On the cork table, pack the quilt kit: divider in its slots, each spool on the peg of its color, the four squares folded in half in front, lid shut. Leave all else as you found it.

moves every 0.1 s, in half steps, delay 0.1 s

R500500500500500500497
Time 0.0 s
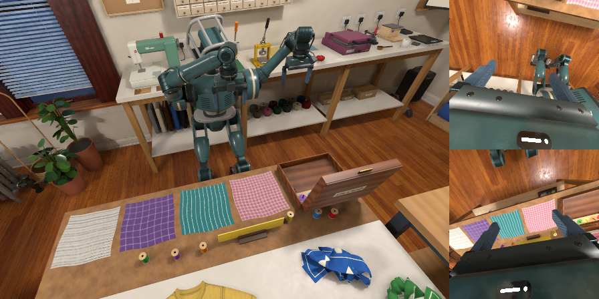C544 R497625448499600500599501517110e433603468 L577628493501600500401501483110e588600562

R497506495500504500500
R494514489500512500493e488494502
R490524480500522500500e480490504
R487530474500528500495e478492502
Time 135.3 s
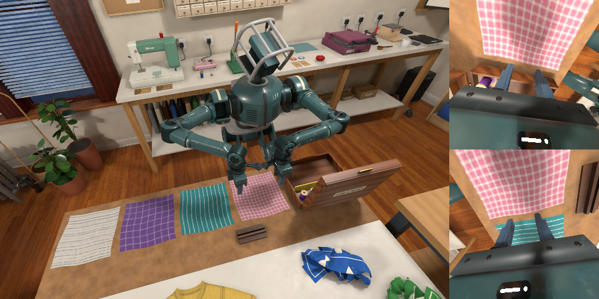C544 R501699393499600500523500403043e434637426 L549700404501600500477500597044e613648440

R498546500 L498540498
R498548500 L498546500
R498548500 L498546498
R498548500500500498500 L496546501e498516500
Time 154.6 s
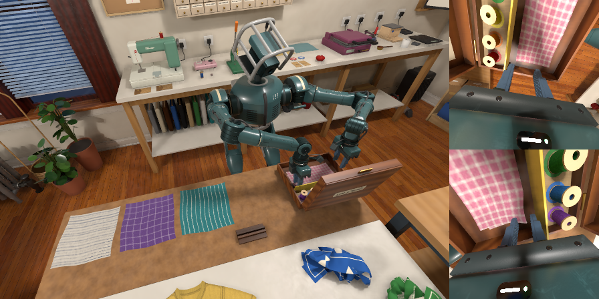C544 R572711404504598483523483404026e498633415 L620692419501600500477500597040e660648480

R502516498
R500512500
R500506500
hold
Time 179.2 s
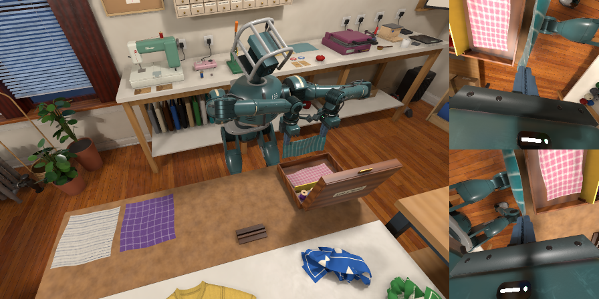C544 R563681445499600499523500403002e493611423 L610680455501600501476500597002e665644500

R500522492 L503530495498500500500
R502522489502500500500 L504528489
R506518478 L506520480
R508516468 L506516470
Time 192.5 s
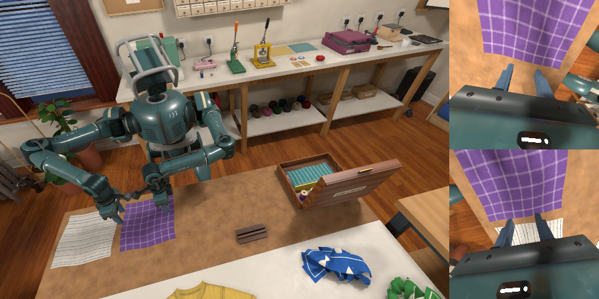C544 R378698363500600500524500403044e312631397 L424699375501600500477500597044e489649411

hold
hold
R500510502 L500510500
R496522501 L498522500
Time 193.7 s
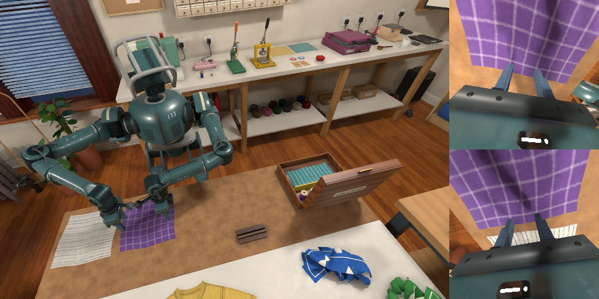C544 R375714364500600500523500403044e310638396 L422715374501600500477500597044e487658410

R500512500 L500510500
R500512500 L500510498
R500510500 L500510500
R500506500 L502508500
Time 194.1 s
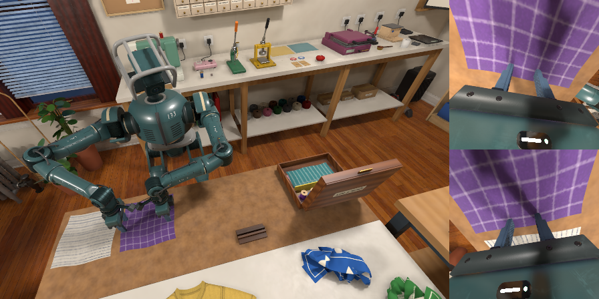C544 R375718364500600500523500403044e310639395 L422718374500600500477500597044e486659410

hold
hold
R500506500500500500460 L500506500500500500490
R500506500500500500460 L500506500500500498490
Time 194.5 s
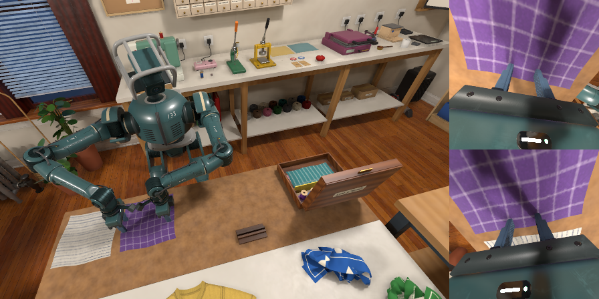C544 R375718364500600500523500403043e310639395 L422718374500600500478500597043e486659411

R500504498500500500490 L502506500500500498490
R500504498500500500490 L502506500500500500490
R500504498498500500490 L504506497500500500490
R498504500500500500490 L502506498500500500490
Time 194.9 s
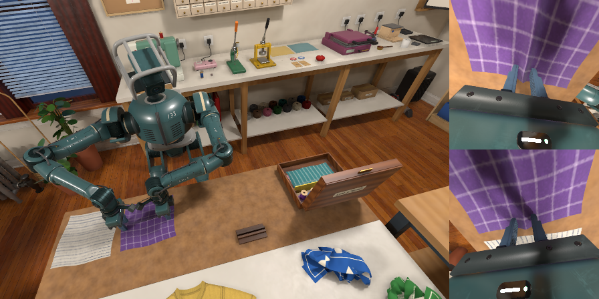C544 R375718364500600500523500403029e310639395 L422718375500600500478500598021e487659411

R498504500500500500490 L502506500500500498490
R500504498500500500490 L502506500500500498492
R500504498500500500490 L502506500500500500495
R500504498500502500491
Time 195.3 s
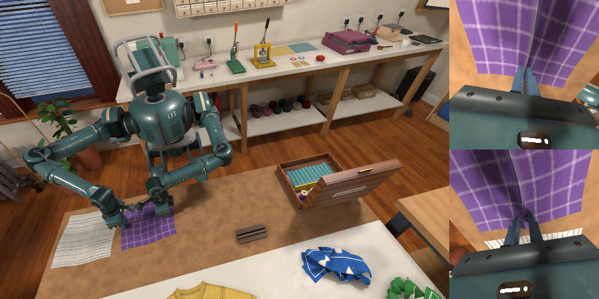C544 R375718364500600500523500403014e310639395 L422718375500600500478500598002e486659411

R500504498500502500495
R500504498500500500495
hold
hold
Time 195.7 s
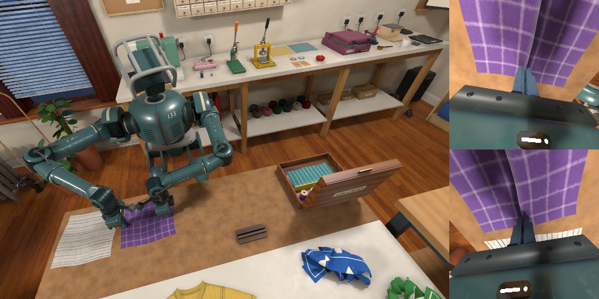C544 R375718364500600500523500403002e310639395 L422718375500600500478500598002e487660411

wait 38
R500496500 L502498498
R500488500e500488502 L502488498
R500476500 L500476500
R500468500 L500468502
R500464500 L500464500e497474496
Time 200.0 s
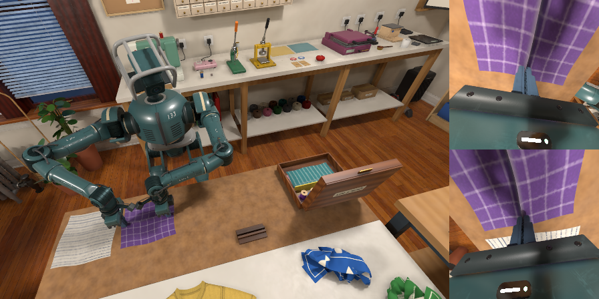C544 R375715364500600500523500403002e310638395 L422715374500600500478500598002e487658410

R500462500 L500462500
R500454500 L498454500
R500448502 L500448500
R500444500 L498444500502500500500
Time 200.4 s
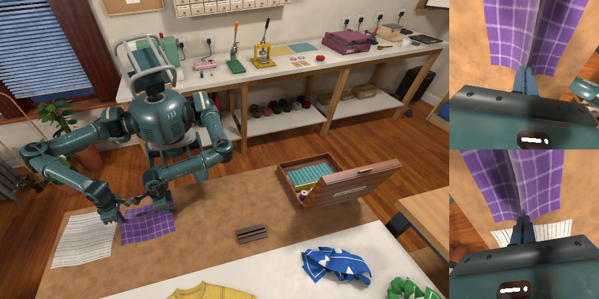C544 R375706364500600500523500403002e309634397 L422707374500600500478500598002e487653410

R500442500 L500442500
R500442500 L498442500
R500444502 L500444500
R503444505e504474507 L503444505
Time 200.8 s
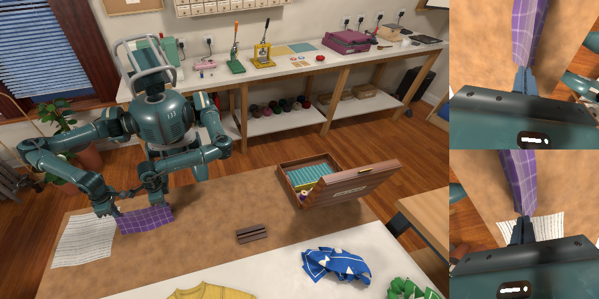C544 R375694364500600500523500403002e308630399 L421694374500600500478500598002e486647410

R509448513 L509448515
R522456530 L520454529e527474511
R532468547 L531466545e542464518
R540480557 L538478556e554462526
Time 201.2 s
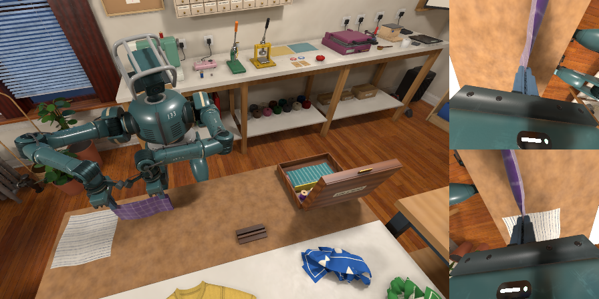C544 R377682368500600500522500403002e309625400 L424682378500600500478500598002e489641411

R543490561500498500500 L540488559e554478526
R543494561 L543492561500498498500
R543494561 L543494561
R545494560 L545494560
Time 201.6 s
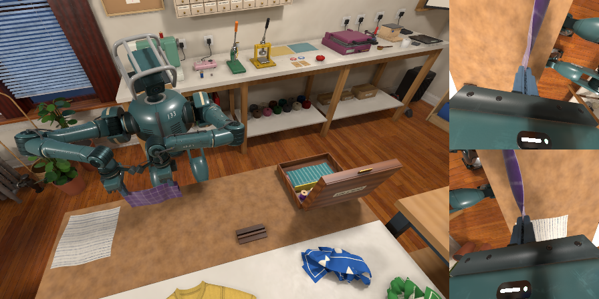C544 R386679381499600500523500403002e313621399 L432679391501600500477501597002e501636417

R548494558 L548494558
R552496555e547472489 L552494555502500500500
R555498550e555470489 L554496548
R558500544 L557498542
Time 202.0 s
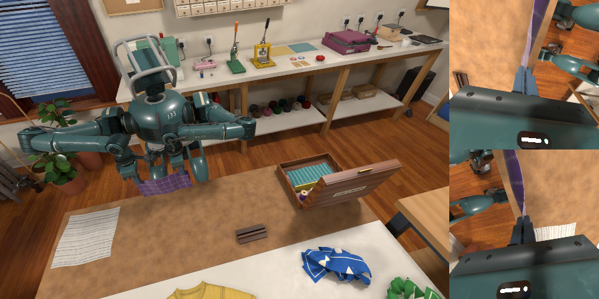C544 R396678394499600500523500403002e322616397 L443678404501600500477501597002e512636425

R561502539 L560500537
R564502534 L564502534
R563504528 L565502530e551504561
R564504526 L564502526
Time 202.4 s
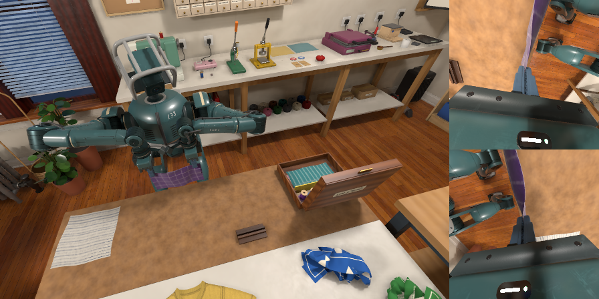C544 R409678403499600500523500403002e336611394 L456677413501600500477500597002e524638436

R567504527 L566502526
R567504527e573490500 L566504526
R566504526e572490504 L566504526
R566504526e571494506 L566502526
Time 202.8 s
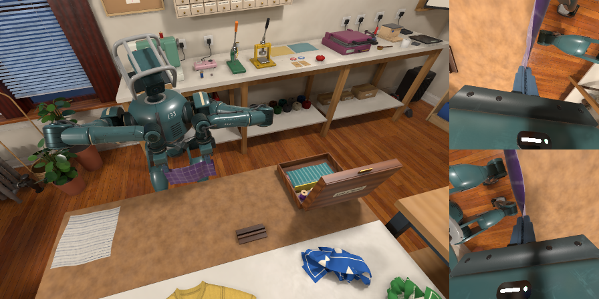C544 R424679409499600500523500403002e352609393 L470678419501600500477500597002e534641451

R564504526 L566502526
R551504520 L553502520
R535502513 L538502515
R518502507 L518500507
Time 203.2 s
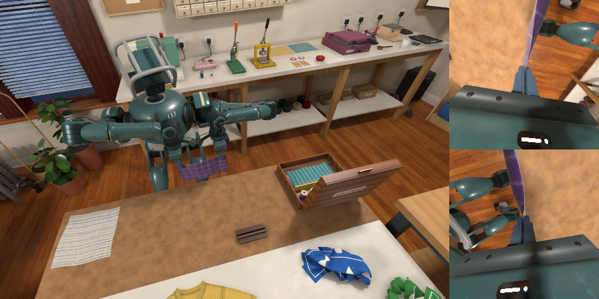C544 R437680414499600500523500403002e367609394 L484679424501600500477500597002e541644467

hold
R500500500 L500500500
hold
hold
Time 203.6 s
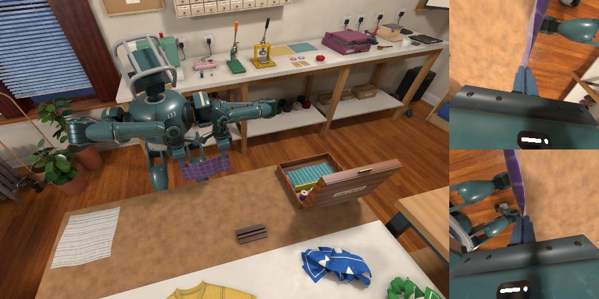C544 R439680415499600500523500403002e369609395 L486679425501600500477500597002e541644470

R500500500500498500500
hold
hold
B500501500
B500503500
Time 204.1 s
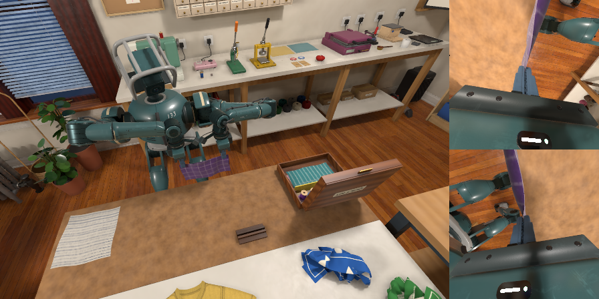C544 R439680415500600500524500403002e369609395 L486679425501600500477500597002e541644470

B500506500
B500509500
B500512500
B500515500
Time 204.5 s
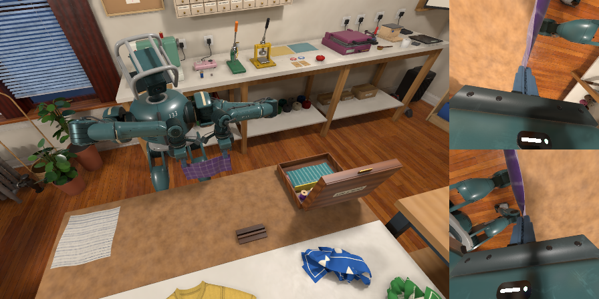C544 R442680415500600500524500403002e371609395 L488679425501600500477500597002e543644470

B500517500
B500519500
B500522500
B500524500
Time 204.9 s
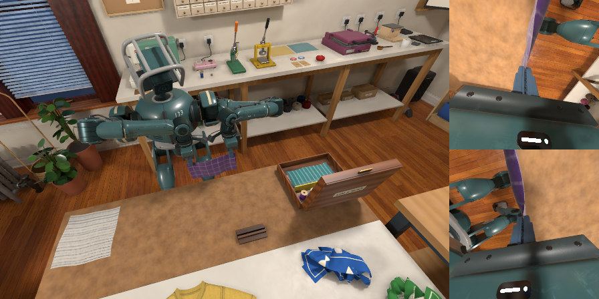C544 R449680417500600500524500403002e379609397 L495679427501600500477500597002e551644472

B500526500
B500527500
B500529500
B500531500
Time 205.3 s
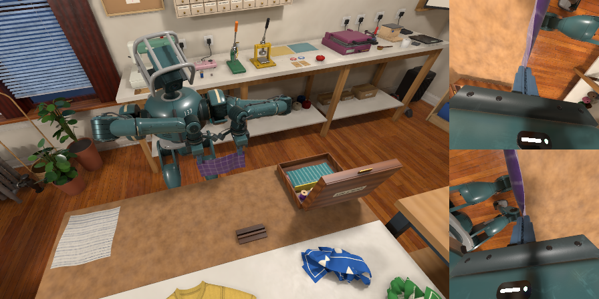C544 R460680420500600500524500403002e389609399 L506679430501600500477500597002e562644474

B500533500
B500534500
B500536500
B500536500
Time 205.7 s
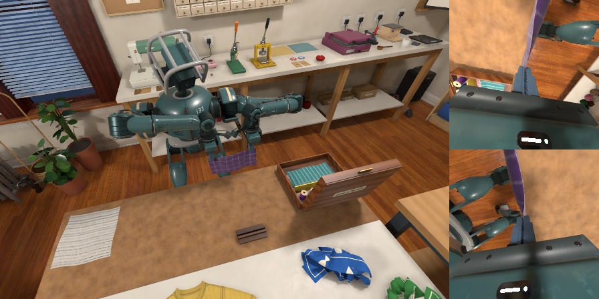C544 R474680423500600500524500403002e404609403 L520679433501600500477500597002e576644478

B500537500
B500538500
B500539500
B500539500
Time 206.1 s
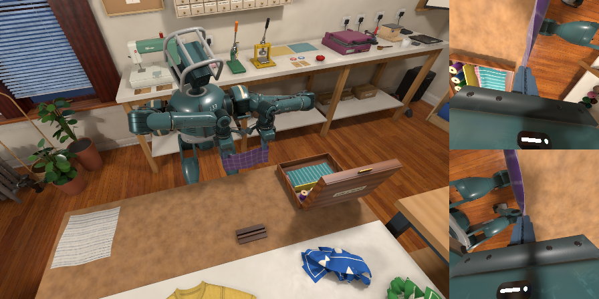C544 R490680427500600500524500403002e420609406 L536679437501600500477500597002e592644482

B500539500
B500540500
B500540501
B500539501
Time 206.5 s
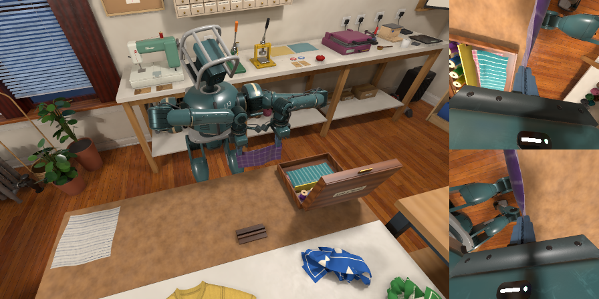C544 R507680431499600500524500403002e436609410 L553679441501600500477500597002e609644486

B500539500
B500538500
B500537500
B500535500
